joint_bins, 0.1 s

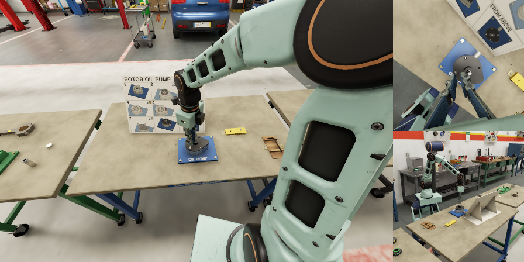R joints -10 16 31 113 -11 53 154, 368 252 117, 0 0 -100, 95 -30 0, 14. Torso joints 316. Base. Head 12 48. Camera -3 151 601, 66 14 -74, 21 -98 0

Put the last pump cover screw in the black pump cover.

138 129 131 125 126 129 88 44 128 128 128 128 128 128
